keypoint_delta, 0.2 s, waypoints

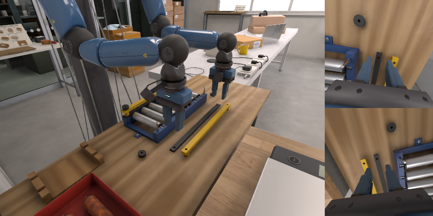R 22 332 451, 0 100 1, -75 -1 66, 34. L 239 374 714, 0 100 0, 78 0 -62, 34. Base. Camera 435, -2 52 85, 100 4 0

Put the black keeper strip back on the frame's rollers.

R499536492503500501500501498 L500506500500501500500501500 B500500500
